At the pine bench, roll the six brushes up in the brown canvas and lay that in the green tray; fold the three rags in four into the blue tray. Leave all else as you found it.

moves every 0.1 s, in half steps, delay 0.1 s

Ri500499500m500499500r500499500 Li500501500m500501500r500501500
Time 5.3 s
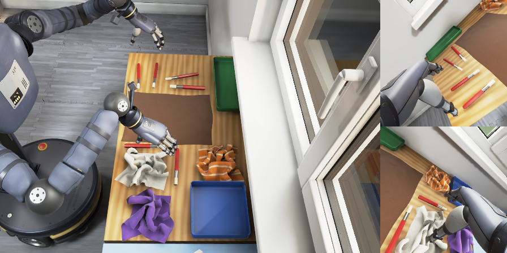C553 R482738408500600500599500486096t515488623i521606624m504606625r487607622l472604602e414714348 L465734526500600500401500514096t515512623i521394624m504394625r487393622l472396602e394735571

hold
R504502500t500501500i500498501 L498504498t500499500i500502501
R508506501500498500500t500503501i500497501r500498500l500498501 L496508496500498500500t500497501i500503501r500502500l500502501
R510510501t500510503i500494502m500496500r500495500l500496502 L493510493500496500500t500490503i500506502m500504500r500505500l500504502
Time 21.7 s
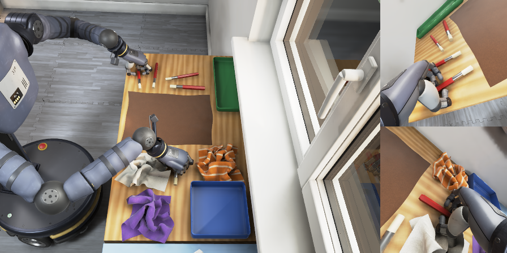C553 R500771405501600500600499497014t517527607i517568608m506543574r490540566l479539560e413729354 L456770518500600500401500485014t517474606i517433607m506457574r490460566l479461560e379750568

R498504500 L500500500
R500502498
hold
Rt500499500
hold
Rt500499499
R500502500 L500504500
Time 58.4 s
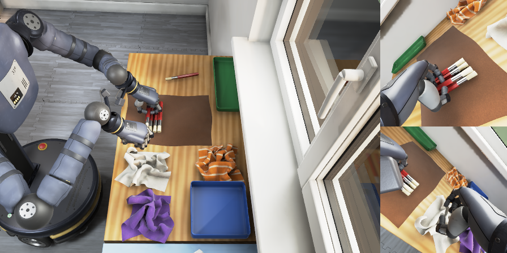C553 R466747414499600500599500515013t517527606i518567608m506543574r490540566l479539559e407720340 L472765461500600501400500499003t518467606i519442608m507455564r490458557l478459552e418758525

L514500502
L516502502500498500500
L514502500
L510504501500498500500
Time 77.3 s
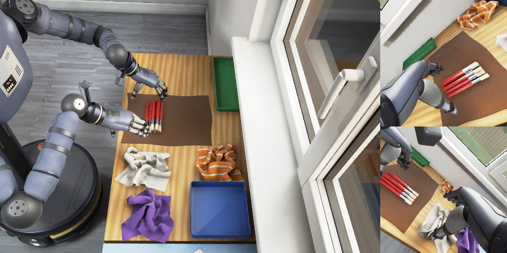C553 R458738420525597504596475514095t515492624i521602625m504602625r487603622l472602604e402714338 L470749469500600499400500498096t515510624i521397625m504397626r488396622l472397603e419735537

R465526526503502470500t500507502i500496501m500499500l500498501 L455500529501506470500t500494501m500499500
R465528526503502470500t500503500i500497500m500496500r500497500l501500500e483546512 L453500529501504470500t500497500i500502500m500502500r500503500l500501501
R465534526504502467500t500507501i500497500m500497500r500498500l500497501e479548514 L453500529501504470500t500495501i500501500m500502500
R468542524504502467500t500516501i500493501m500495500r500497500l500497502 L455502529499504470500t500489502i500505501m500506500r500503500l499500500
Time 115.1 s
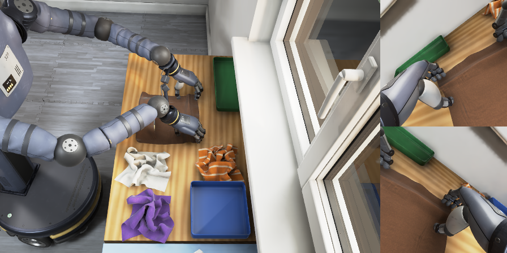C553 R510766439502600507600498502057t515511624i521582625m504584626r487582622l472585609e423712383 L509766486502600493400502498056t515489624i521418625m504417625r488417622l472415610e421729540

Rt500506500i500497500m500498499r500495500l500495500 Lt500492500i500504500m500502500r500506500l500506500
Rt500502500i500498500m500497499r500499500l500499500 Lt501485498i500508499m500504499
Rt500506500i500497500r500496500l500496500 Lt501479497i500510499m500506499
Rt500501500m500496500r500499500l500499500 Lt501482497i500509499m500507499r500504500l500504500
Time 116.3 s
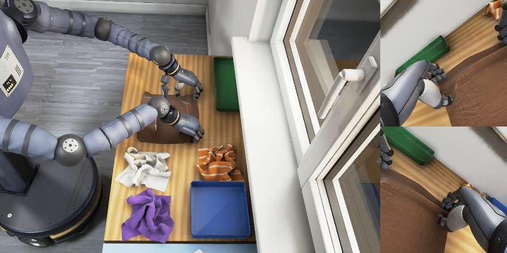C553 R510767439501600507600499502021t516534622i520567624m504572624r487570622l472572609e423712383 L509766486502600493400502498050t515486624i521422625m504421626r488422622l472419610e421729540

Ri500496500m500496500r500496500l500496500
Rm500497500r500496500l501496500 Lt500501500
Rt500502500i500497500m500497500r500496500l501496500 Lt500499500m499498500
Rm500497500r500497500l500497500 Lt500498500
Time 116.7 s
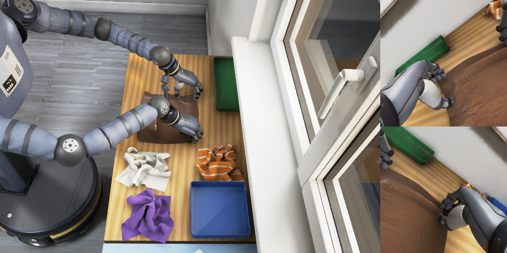C553 R510767439501600507600499501014t516537622i520563624m504568624r487565622l472567609e423712383 L509766486502600493400502498054t515490624i521422625m504421625r488422622l472419610e421729540

Rt500500501r500497500l500497500 Lt500497500m499499500
Rt500498501i500499500r500497500
Rt499497501l500498500 Lt501496500
Rr500498500l500498500 Lt501496500
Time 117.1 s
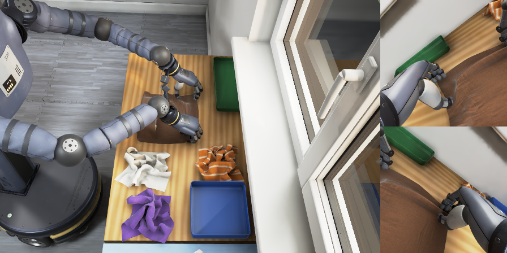C553 R510767439501600507600499501013t516535623i520561625m504565624r487561622l472563609e423712383 L509766486502600493400502499052t515488624i521422625m503420625r488422622l472419610e421729540

Rt500497501i500501501m500500501 Lt501495500m501501500
Rt500498501
hold
Rm500499500r500499500l500499500 Lm500502500
Rt500501500i501499500r500498500l500498500 Lt500497500i500501500r500502500
R500504500t501511497i500494498m500496499 Lt500495500i500505500m500505500r500505500l500504500
Rt502524491i500487495m500493498 Lm500505500
R500504500t504534483i499481492m500490496 L500506500t500496500i500505500m500505500r500505500
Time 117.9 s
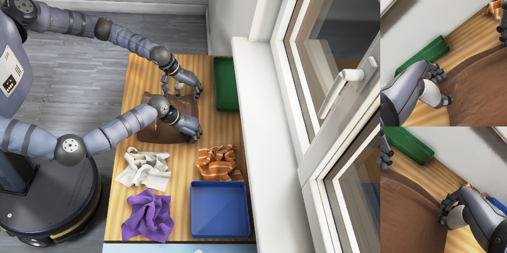C553 R510767439501600507600499502012t515535624i521561625m504564625r488558622l472560609e423712383 L509766486502600493400502498046t515484624i521423625m504423625r488424622l472420610e421729540

R502504500m500492497r500499500l500499500 Lt500496500i500504500m500505500r500505500l500504500
R502504500i499484493m500494498 Li500504500m500505500r500505500
R502504500t504524486i499483493r500498500l500498500 L502508500t500496500i500504500m500505500r500505500l501504500
R502506500t504525486i499482493m500495499r500498500 Lt500495500i500504500m500505500r500505500l501504500
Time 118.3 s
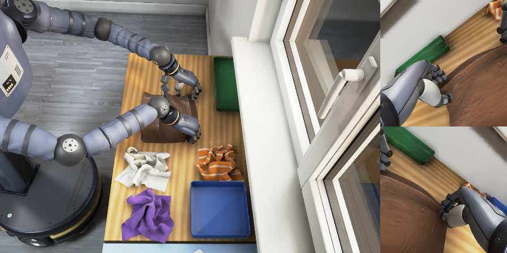C553 R510767440501600507600499501000t516546620i521558624m504556622r488557622l472559609e423712383 L509766486502600493400502498036t515480624i521429625m504429625r488430622l472425610e421729540

Ri499481493r500498500l500498500 Li500504500m500505500r500505500l500505500
Rt504525486m501495498r500498500l500498500 Lt500495500i500504500m500505500r500505500
R500508502t504526486i497480492m501494498r500498500l500498500 L502508502t500495500i500504500m500505500r500505500l500505500
Rr500498500l500498500 Lt500495500i500504500m500505500r500505500l500506500
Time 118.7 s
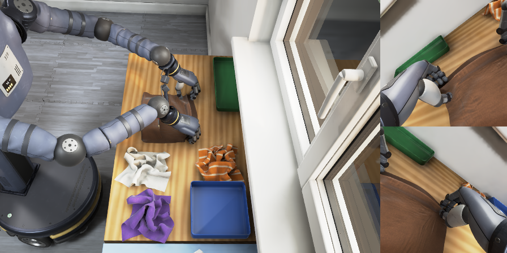C553 R510767439501600507600498501000t516547620i524557625m504556623r488555622l472557609e423712383 L509766486502600493400502498028t515478625i521434625m504435625r488436622l472431610e421729540

Rt505526485 Lt500494500i500504500m500505500r500505500l500506500
Rt507526485i503479491m500492497r500499500 Lt499494500i500505500m500505500r500505500l500506500
R502508498r500499500 Lt499494500i500505500m500505500r500505500l500506500
Rm501492497 Lt500494500i500505500m500505500r500505500l500506500
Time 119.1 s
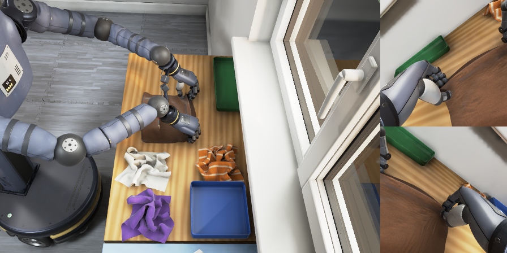C553 R510767440502600507600498502000t513547620i517558625m504556623r488553622l472555609e423712384 L509766486502600493400502498018t515473625i521439625m504441625r488442622l472437610e421729540

Rl501499500 Lt500493500i500505500m500505500r500505500l500506500
Lt500493500i500505500m500505500r500506500l501506500
Lt500493500i500505500m500505500r500506500l501506499
R502506498 Lt500493500i500505500m500505500l501506499
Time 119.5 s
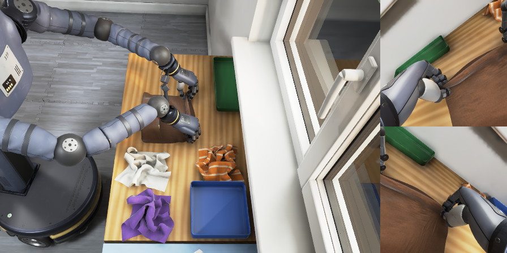C553 R510767440501600507600498502000t513547621i517558625m504556624r488552622l473554609e423712384 L509766486502600493400502498005t515466625i521445626m504448625r488449622l472445610e421729540

Lt500493499i500506499m500504500
L500508502i500503499m500501499l500502500
Lt502477492i499511496m500506497
R500508498t507527485 Lt504463483i498518492m501510495
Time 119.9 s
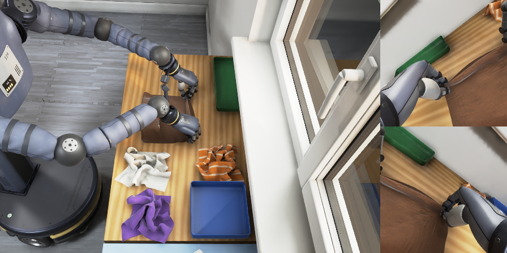C553 R510767440501600507600499501000t513547621i517557625m504556624r488552622l473554609e423712384 L509766486502600493400502499000t515464626i521449626m504450626r488453622l473451609e421729540

Lt506456476i497521489m501513493
hold
R502506498i503478491 Li498522489m500513493
Lt505459477
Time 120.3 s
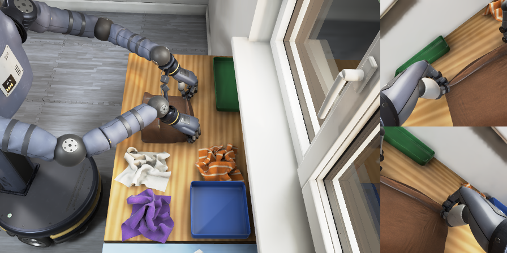C553 R510767440502600507600498502000t513547621i517558625m504556624r488552622l473554609e423712383 L509766486502600493400502498000t516461625i521449626m506450626r488453622l473451609e421729540

R502508498r500499500 L502510500
Rm501491496
Ri504478490l500499500
hold
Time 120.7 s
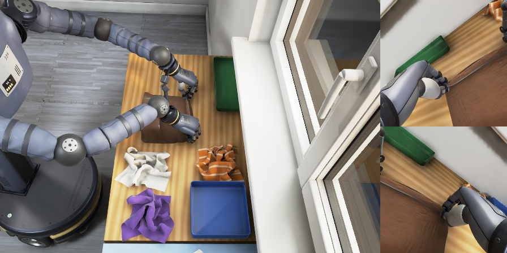C553 R510767440501600507600498502000t512547621i516558625m504556624r488552622l473554609e423712383 L509766486502600493400502499000t515460625i521449626m503452625r488453622l473451609e421729540

Rt507528484
hold
R500508500 L500508502
R500504500i502477490 L500506500
R498502500500500500500 L498502500
R496496500500500498500 L496496500500500498500
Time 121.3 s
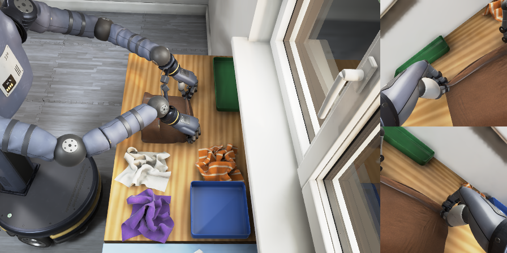C553 R510767440501600507600498501000t513547621i518558626m504557624r488551622l473553609e423712383 L509766486502600493400502498000t515460625i521449626m503452625r488453622l473451609e421729540

R494488499 L494488501
R490480499500500496500 L490480501502500496500i497524488
R486474500 L484472500501500494500
R482472498501500494500 L480470500499500494500
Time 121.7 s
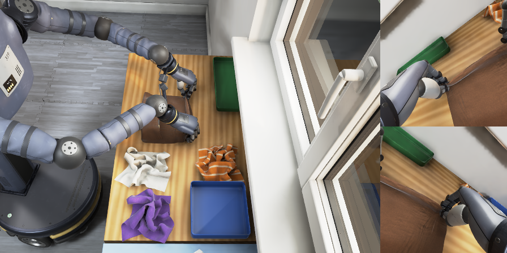C553 R508764439503600507600497501000t515547621i522558626m504556624r488551622l473553609e423712380 L508764486504600493400504499000t515458624i521448626m503453625r488453622l473451609e420729542

R480468498501500492500 L480468500497500494500
R478468500501500494500 L478468498499500494500
R476466501501500494500 L476468501499500492500
R476468499501500494500 L474468501499500492500
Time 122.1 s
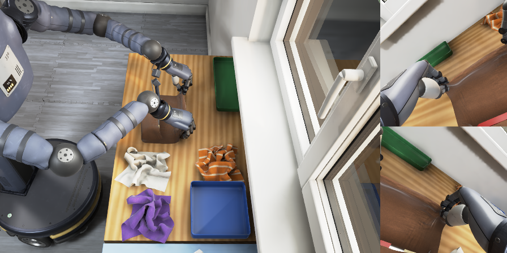C553 R504757439508599508600492501000t515547621i522558626m504556624r488551622l473553609e422711374 L503757486509599493400509499000t516458624i522448626m503453625r488453622l473451609e418728546

R474468499501500494500 L472470499499500492500
R470472499501500492500e493494471 L470472497497500492500
R464476500501498492500e493494471 L466476500499500494500
R462478498501498494500e491496471 L462480500499500494500
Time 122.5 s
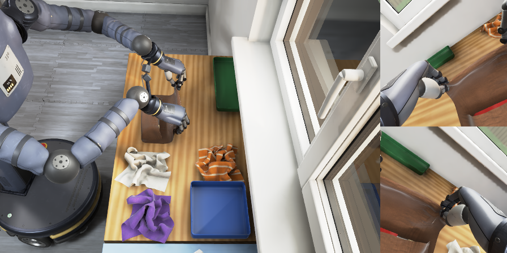C553 R499751439514599509599486501000t515547621i522558626m504556624r488551622l473553609e421710368 L497750486515598491401515498000t516458624i522448626m503453625r488453622l473451609e415727550

R460480498501500494500 L460482500499500494500
R458482499501500494500 L458482501499502494500
R458484499501500494500 L458482499499502492500
R460484500501500494500 L460486498499500492500
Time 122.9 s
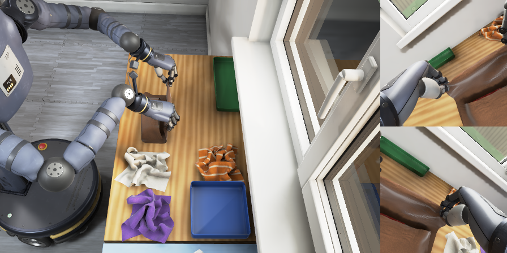C553 R490746439519598510598480502000t515547621i522558626m504556624r488551622l473553609e418710362 L489746486520598491402520499000t516458624i522448626m503453625r488453622l473451609e411727555

R460490500501500494500 L462490500499500494500
R460500498501500494500 L460500498500500496500
R462506498500500496500t505528484e490506485 L462508498500500496500e482498518
R462510500500500496500e493506487 L462512498500500496500
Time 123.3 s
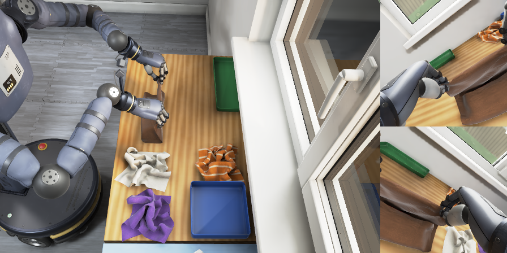C553 R481744439525596511597475501000t515547621i522557626m504556624r488551622l473553609e416712358 L480744486525596490403525499000t516458624i522448626m503453625r488453622l473451609e407727559

R462514500500500496500 L462512500500500496500
R462516500500500496500m501490496 L462514500500500496500
R462514500500500496500r500499500 L464516500500500496500
R464514498500500496500 L464516500
